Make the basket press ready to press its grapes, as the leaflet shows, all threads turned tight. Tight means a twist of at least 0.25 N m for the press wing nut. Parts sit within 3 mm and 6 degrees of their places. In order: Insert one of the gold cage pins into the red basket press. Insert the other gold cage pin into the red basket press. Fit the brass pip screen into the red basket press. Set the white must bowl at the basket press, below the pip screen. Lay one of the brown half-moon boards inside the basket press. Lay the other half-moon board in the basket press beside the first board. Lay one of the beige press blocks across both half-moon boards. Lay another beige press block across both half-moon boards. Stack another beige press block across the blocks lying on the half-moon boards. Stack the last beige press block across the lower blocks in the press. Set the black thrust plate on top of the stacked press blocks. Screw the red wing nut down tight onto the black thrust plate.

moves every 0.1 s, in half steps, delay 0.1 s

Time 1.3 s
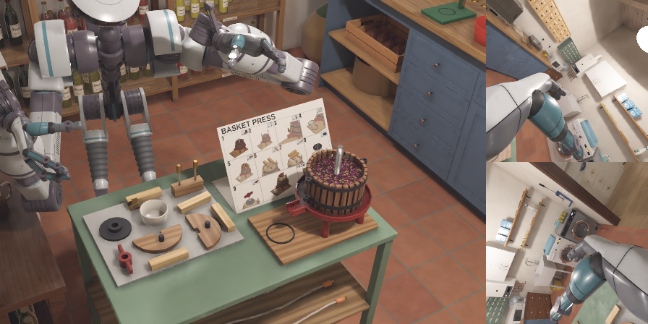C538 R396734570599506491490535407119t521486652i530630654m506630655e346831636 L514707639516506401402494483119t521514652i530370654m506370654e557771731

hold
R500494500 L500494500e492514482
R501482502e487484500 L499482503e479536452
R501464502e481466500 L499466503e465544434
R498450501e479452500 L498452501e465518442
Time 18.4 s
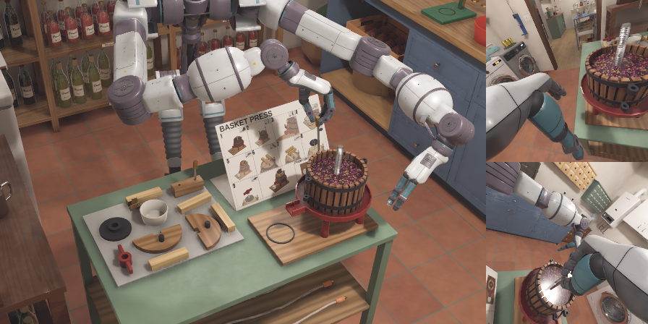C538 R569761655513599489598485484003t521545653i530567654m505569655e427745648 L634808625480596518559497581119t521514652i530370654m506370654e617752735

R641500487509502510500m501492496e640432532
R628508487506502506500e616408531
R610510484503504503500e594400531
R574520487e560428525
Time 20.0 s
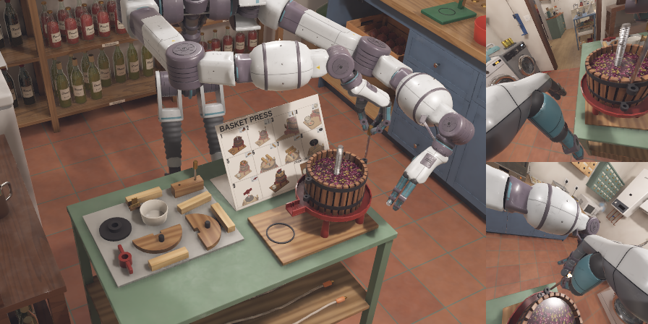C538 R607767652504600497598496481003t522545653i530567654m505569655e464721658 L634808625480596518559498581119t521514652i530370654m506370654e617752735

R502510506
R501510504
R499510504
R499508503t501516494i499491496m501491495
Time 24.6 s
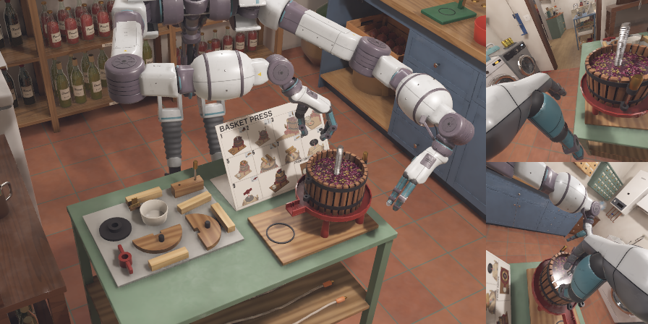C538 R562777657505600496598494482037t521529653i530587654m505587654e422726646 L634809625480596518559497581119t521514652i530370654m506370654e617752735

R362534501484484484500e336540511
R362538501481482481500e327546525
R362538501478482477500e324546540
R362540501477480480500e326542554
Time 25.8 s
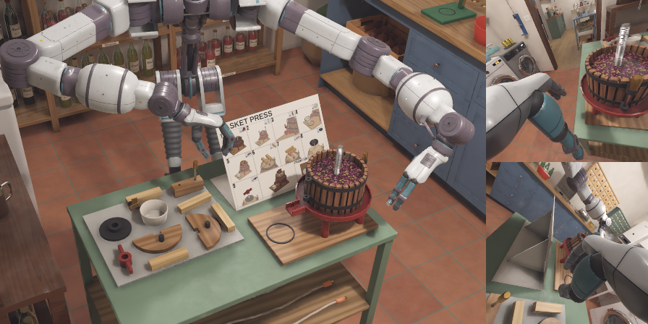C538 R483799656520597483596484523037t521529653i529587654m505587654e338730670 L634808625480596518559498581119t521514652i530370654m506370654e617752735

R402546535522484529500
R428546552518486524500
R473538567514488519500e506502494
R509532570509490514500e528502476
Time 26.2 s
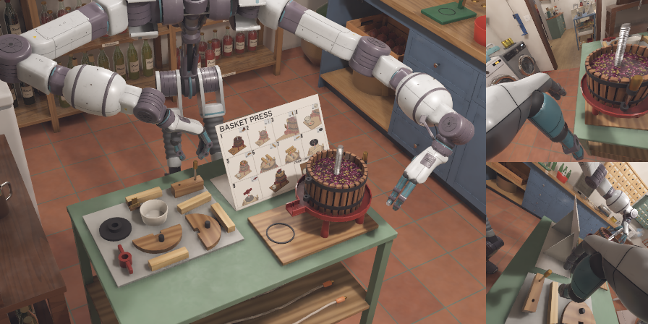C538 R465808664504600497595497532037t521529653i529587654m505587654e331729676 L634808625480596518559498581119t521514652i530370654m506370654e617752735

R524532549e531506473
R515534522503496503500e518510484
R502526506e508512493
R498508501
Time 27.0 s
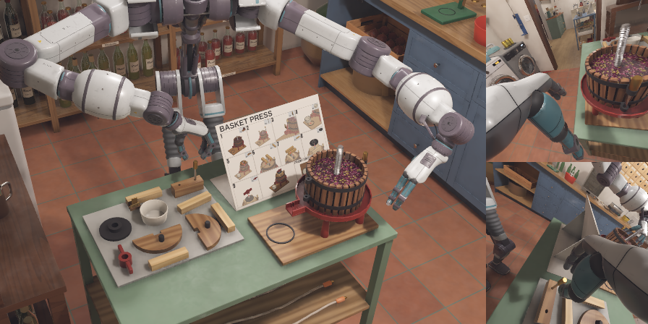C538 R468814673500600500593500536037t521529653i529587654m505587654e336731672 L634808625480596518559498581119t521514652i530370654m506370654e617752735

R501514497t500502500m500498500
R501528497t500505500i500497500m500495500
R501534497
R501530497t500504500m500495500
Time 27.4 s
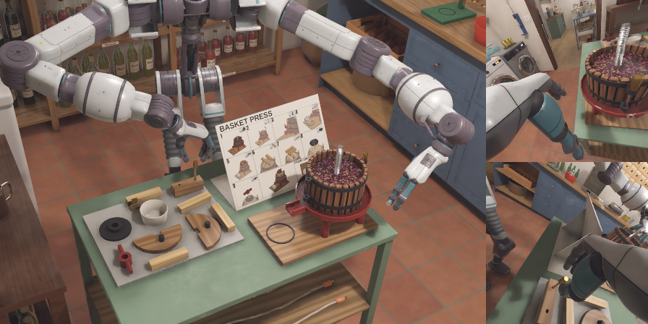C538 R468818672500600500593500536032t521532653i529585654m505584654e336732672 L634808625480596518559497581119t521514652i530370654m506370654e617752735

R502524499t500503500i500497500m500495500
R500516500t500503500m500495500
Rt500503500i500497500m500495500
R500502500t500503500i500497500m500495500
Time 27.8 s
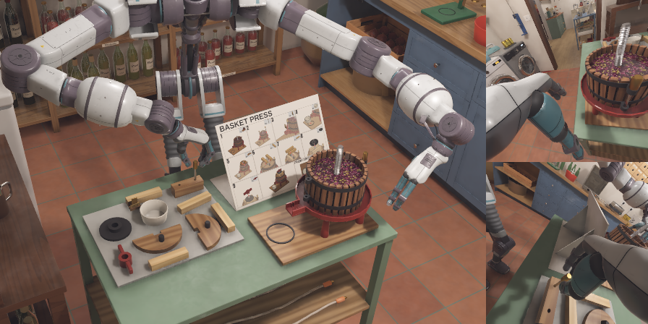C538 R468822672500600500593500536024t522536653i529582654m505578654e337735672 L634808625480596518559498581119t521514652i530370654m506370654e617752735

Rt500503500i500497500m500495500
Rt500503500i500497500m500495500
Rt500504500i500497500m500495500
Ri500497500
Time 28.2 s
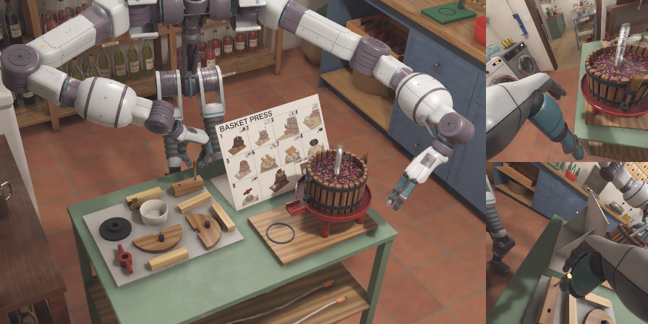C538 R468822672500600500593500536015t522539653i529578654m505572654e337735672 L634808625480596518559498581119t521514652i530370654m506370654e617752735

Rt499504500i500497500
Rt499504500i500497500
Ri500497500m500497500
Rt500498500i500497501m500499500
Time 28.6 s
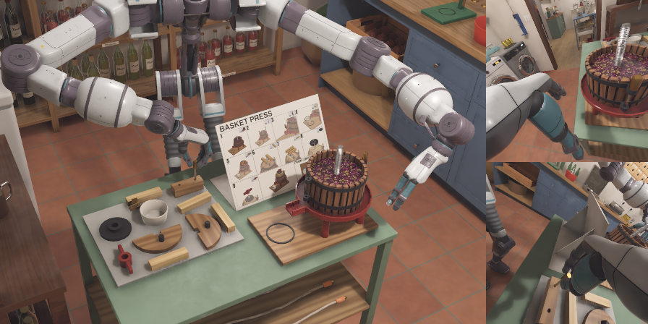C538 R468822672500600500593500536009t521543653i529575654m505570655e337735672 L634808625480596518559498581119t521514652i530370654m506370654e617752735

Rt500501500i500501501
Rt501508498i500498499m501498499
Rt501515496i500494497m501496498
Rt502518494i500489496m501494497
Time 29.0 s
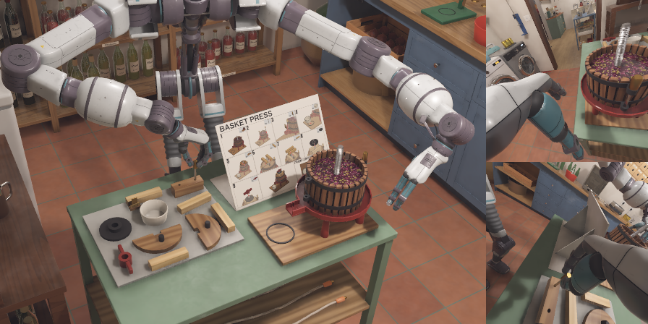C538 R468822672500600500593500536007t522545653i529574655m506569655e337735672 L634808625480596518559498581119t521514652i530370654m506370654e617752735

hold
R500498500t500510497i500492498m500496498
R500484500
R500460500e496476501
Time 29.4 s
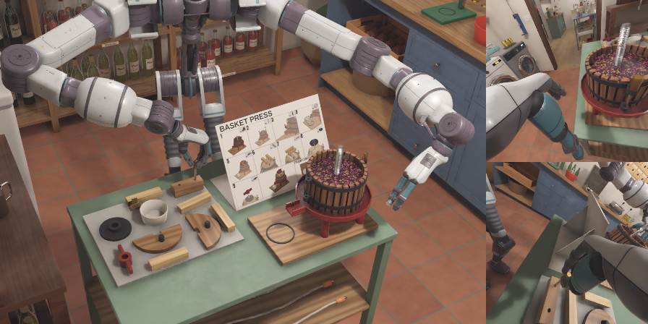C538 R468822672500600500593500536004t522546653i530574655m506568654e337735672 L634808625480596518559498581119t521514652i530370654m506370654e617752735

R500440500
R500436500
R493440485499498498500t501511497i499492497
R484440457497498497500t501513496i499491497m500496499
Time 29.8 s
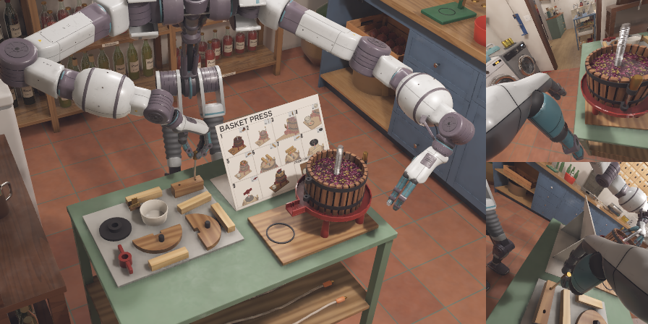C538 R468811672500600500593500536004t522546653i530574655m506568654e336730672 L634808625480596518559498581119t521514652i530370654m506370654e617752735

R497438432491498492500t501515495i499490496m500495498e492474507
R534432420486500490500t501516495i500489496e517474486
R572428423481498485500i500488496m501495498e540476467
R596432432478498482500e552482459
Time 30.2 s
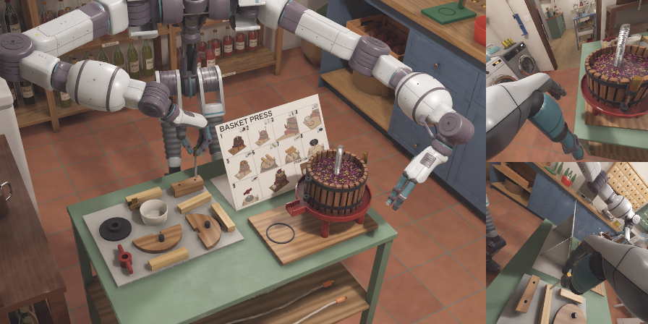C538 R471797659506600493593497537003t522547653i530573654m505567654e334726673 L634808625480596518559498581119t521514652i530370654m506370654e617752735

R607440441477498480500e562484456
R614440448477498480500e569484453
R617442453481498485500e584482448
R621448458489498491500e598482444
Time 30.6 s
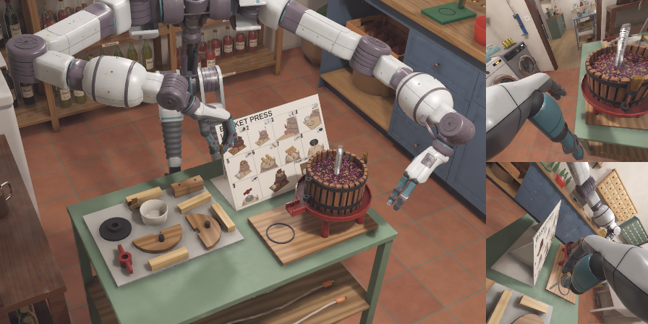C538 R493785646519596479591491540003t522547653i531573654m506567654e347722664 L634808625480596518559498581119t521514652i530370654m506370654e617752735

R627444456499498498500e619476444
R629450458508498506500e634476446
R633450456514498510500e648478450
R634452458519498515500e663480458
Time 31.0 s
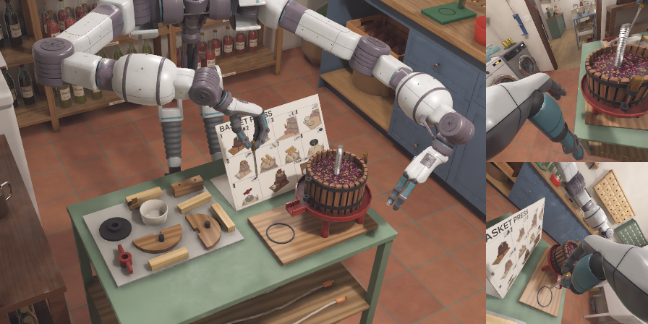C538 R518774638518596481591491541003t522547653i531573654m506567654e370718653 L634808625480596517559498581119t521514652i530370654m506370654e617752735

R634454460522498516500e672482467
R635452462519498515500e676480481
R626468467516498512500e665490492
R614474471511498507500e645492503
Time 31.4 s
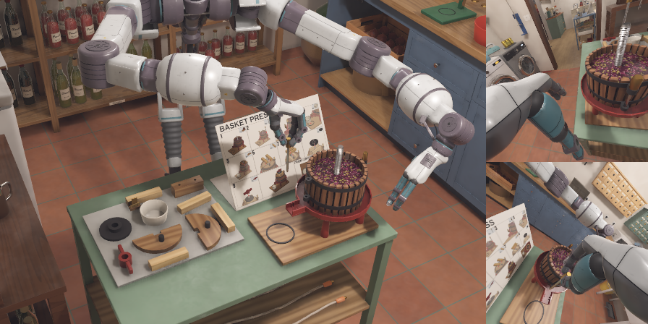C538 R544766631508600496591495542003t522547653i531573654m506567654e404715646 L634809625480596518559497581119t521514652i530370654m506370654e617752735

R583494478506500505500
R545522488
R515528493
R499518496
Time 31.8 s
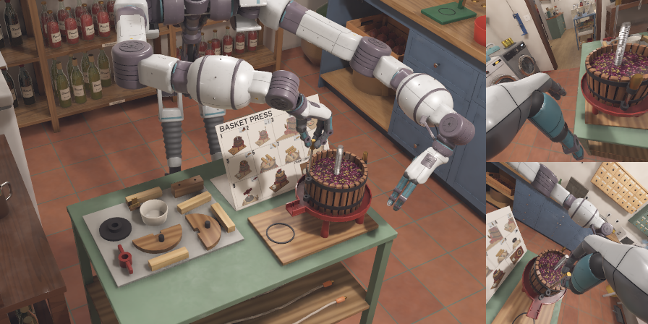C538 R559766628504600501591496542003t522547653i531573654m506567654e427715647 L634809625480596518559498581119t521514652i530370654m506370654e617752735

hold
hold
hold
hold
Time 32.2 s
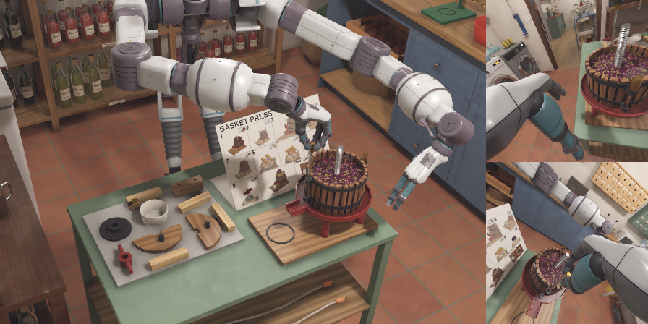C538 R559767627505600500591496542003t522547653i531573654m506567654e427716647 L634808625480596518559498581119t521514652i530370654m506370654e617752735

hold
R497502499
R497506497
R499510496502500499500
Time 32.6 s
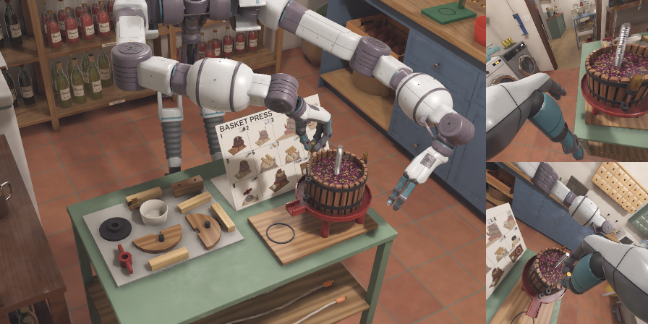C538 R559768627505600500591496542003t522547653i531573654m506567654e427716647 L634808625480596518559498581119t521514652i530370654m506370654e617752735

R498512494
R499510496
R499510496
R500510500
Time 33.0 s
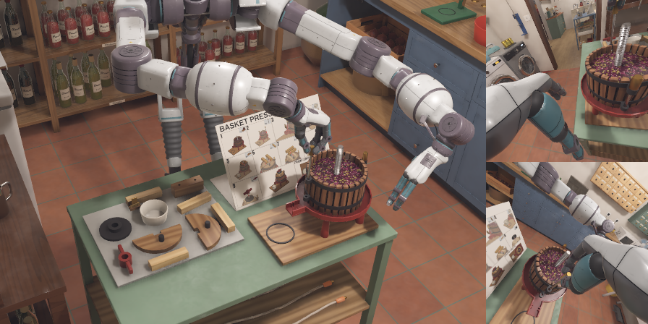C538 R559770626505600501591495542003t522547653i531573654m506567654e427718647 L634808625480596518559497581119t521514652i530370654m506370654e617752735

R500510500
R500510500t502516495i499487495
R500510500
R500512500
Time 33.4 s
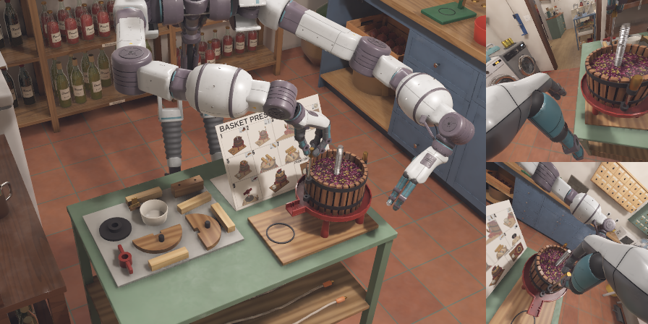C538 R559772626505600501591495542003t522547653i531573654m506567654e427720647 L634808625480596518559498581119t521514652i530370654m506370654e617752735

R500508500
R500504500
hold
hold
R500514500e500500500
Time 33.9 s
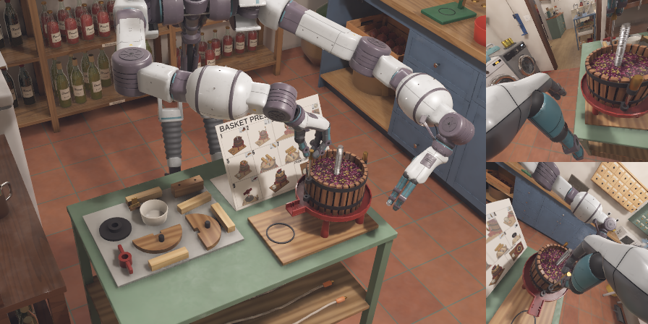C538 R559773626505600501591495542003t522547653i531573654m506567654e427721647 L634808625480596518559498581119t521514652i530370654m506370654e617752735

R500528500e500508500
R500542500e500520500
R500546500e500526500
R500550500e500526500
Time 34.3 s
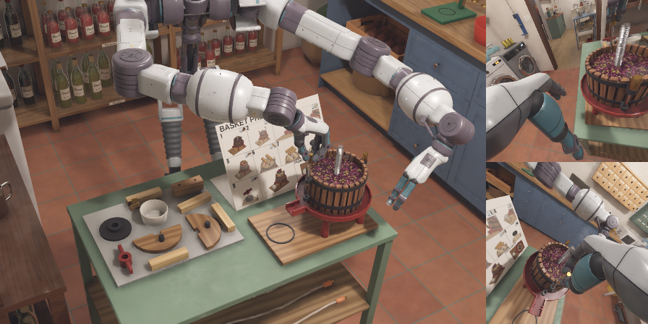C538 R559778626505600501591495542003t522547653i531573654m506567654e427722647 L634808625480596518559498581119t521514652i530370654m506370654e617752735

R498548501e500526500
R500540500e500522500
R500534500e500518500
R500528500e501516502
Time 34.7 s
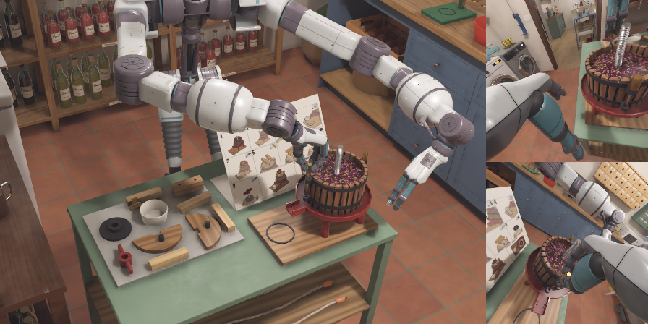C538 R559787626505600501591495542003t522547653i531573654m506567654e427727647 L634808625480596518559498581119t521514652i530370654m506370654e617752735

R500524500e501512502
R500516500
R499516503
hold
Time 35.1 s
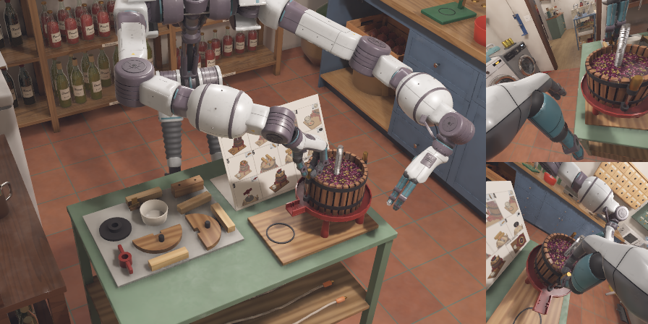C538 R559793626505600501591495542003t522547653i531573654m506567654e427730647 L634808625480596518559498581119t521514652i530370654m506370654e617752735

hold
hold
hold
Li499500500m500508500
Li496500500m500539493
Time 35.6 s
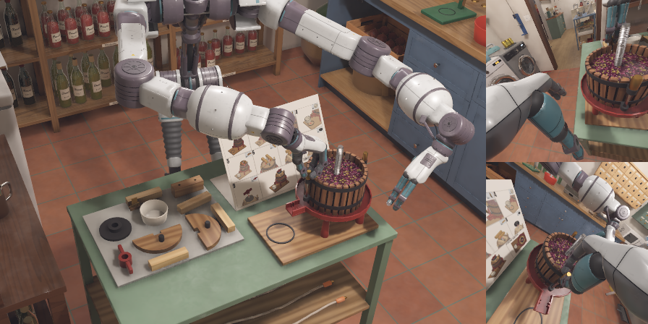C538 R559793626505600501591495542003t522547653i531573654m506567654e427731647 L634808625480596518559498581119t521514652i530370654m506370654e617752735

Li493500499m501567467
Li493500499m502562446
Lm501535452
Lm501510471
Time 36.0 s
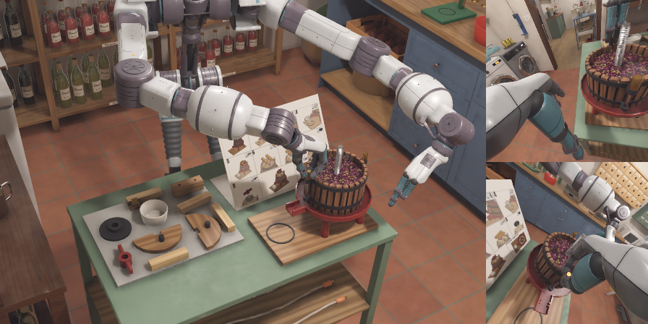C538 R559793626505600501591495542003t522547653i531573654m506567654e427731647 L634808625480596518559498581087t521514652i523371653m507441612e617752735

Lm501502489
Lm501501494
hold
Lm500500499
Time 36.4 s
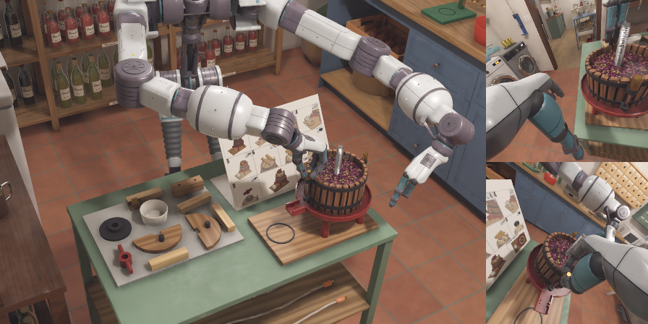C538 R559793626505600501591495542003t522547653i531573654m506567654e427730647 L634808625480596518559498581085t521514652i522371653m509446593e617752735

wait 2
R500504500t502510497i499492497m500498499 Lt500497501i500510502
R500506500t500502500i500499500m500499500 Lt500494501i500513502
R500506500t500499500i500501500m500501500 Lt500491501i500515501
L497498499501500497500t500490500i500512500
R500500500t500499500i500501500m500501500 L487490492505498490500t500490500i500511500
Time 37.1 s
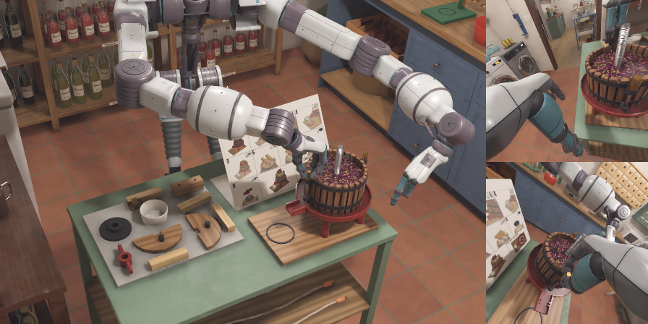C538 R559794626505600501591495542005t522546654i531574655m506567655e427731647 L634808625480596518559498581073t522508653i522384655m508445593e617752735

R500492500m500502500 L471478482511496482500t500490500i500510500
R497468499t500496500i500504500m500505500 L456464472516492470500t500489500i500510500
R488444495t500491499i499508499m500513500 L441454464516490457500t500489500i500511500
R459442483t500488499i499512499m500515500e465468494 L427440454510488446500t500488500i500511500e504448486
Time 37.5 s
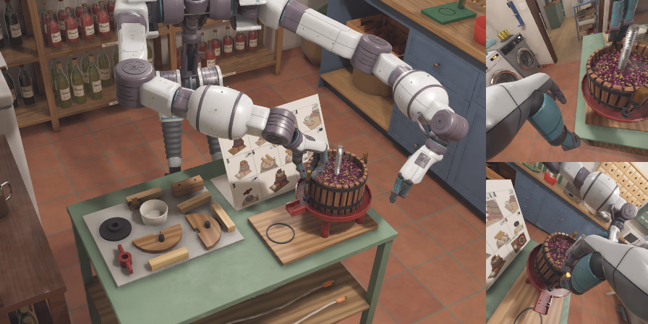C538 R559792626505600501591495542009t522544654i531576655m506570654e427730647 L630805622490597524555485582053t522495653i522397654m508445593e618749734

R425462469t500488500i499512500m500513500e437478492 L416434451502488439500t500488500i501511500
R396490457i500507501e414496493 L404432448487494439500t500489500i501511500
R381514453502500499500i500502500m500503500e403512497 L392434450475504441500t500490500i501511500
R376536453i500499500e402524501 L384444457469518449500t500490500i501511500
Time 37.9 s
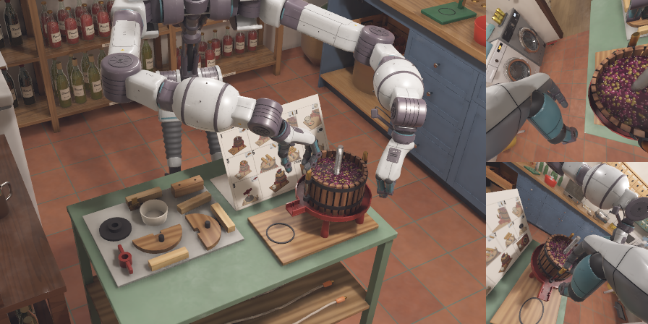C538 R546784621505600500591495542037t522531653i530590654m506586654e416726646 L615792613526593526538465585032t522481653i523411655m508445593e618739731

R379546456i500497500e406528506 L376456465467532456500t500490500i501510500
R382550459e411530511 L373472477470544463500t500490500i500504500
R383552461501504502500e409528516 L371486488473552469500t500490500i500503500
R382556464496514499500e397522520 L372498498478556476500t499500500
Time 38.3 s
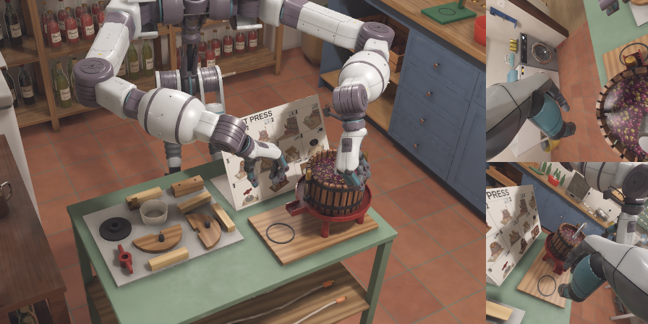C538 R522792612506600501591494542038t522529653i530588655m506587654e396731647 L592782604557582499544471585015t522469653i524422655m508445593e617736730

R380558464489524497500e381516529 L372506506483560478500t500496498i501508498m500500498
R378556465481534493500e364512540 L376512512487562479500t500499500i500501500m500501500
R379552467474540489500e357508553 L375514516490564480500t500496500m500501500
R378550465469546482500e353508565 L377522522490564482500t500498501m500500501
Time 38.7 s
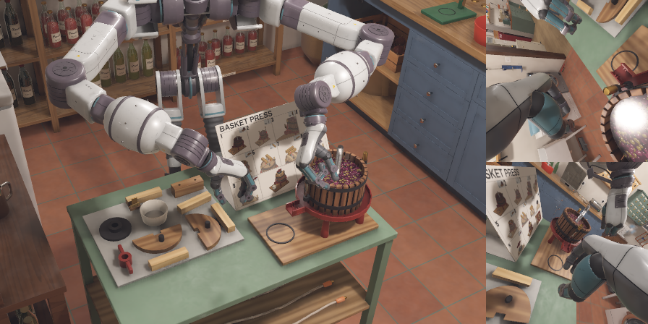C538 R498803604507599493596495528037t522529653i530587655m506587654e373735652 L567782604563569464570471565007t521464652i524427654m508446592e617738730

R380544464468548479500e361504571 L380522525490562482500t500496500
R384536465474548477500e378506572 L389528526493558485500t501493498i501507498m500500499
R392528463478546477500e399504567 L396526524494556487500t500499500i500499500m500499500
R394516456483546478500 L398526523495554489500t500498500i500501500m500500499
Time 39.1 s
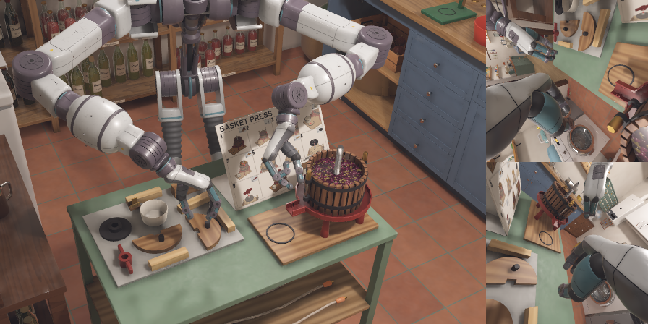C538 R474812596514594470599485498037t522529653i530587655m506587654e346736665 L542786607549558435587464533004t522460653i524426654m508446593e616740729

R388512451490548480500 L391534526495556491500t500494499i501505499m500500497
R384502444497550484500 L385538528496554493500t501486496i502513496m500501496
R382490436503552489500 L383536528497552497500t499502501i499497501m500500501
R386478429506552494500 L383538528500550500500
